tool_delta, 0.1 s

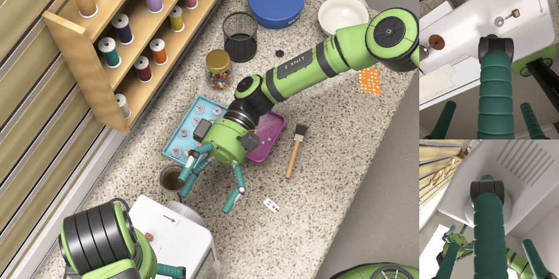R -87 974 338, -49 0 -87, 35 91 -20, 102. L -151 808 157, 0 100 0, 49 0 87, 102. Camera 1218, -6 91 42, 100 6 0

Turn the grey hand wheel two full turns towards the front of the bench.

R500500507500500500500 L500500500
